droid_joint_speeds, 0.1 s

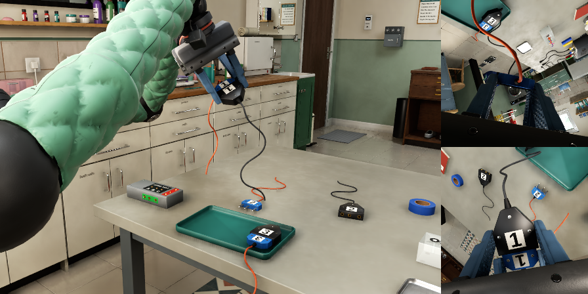R joints 95 -11 -64 93 -109 95 150, 568 432 277, 32 40 -86, -67 -55 -50, 52. L joints -33 83 71 135 95 -74 161, 541 454 288, 72 -27 -64, 66 56 50, 44. Torso joints 461. Camera 941 -304 378, -45 85 -26, 88 47 1

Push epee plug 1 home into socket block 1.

[0.00, 0.00, 0.00, 0.00, 0.00, 0.00, 0.00, 0.62, 0.00, 0.00, 0.00, 0.00, 0.00, 0.00, 0.00, 0.46, 0.000]
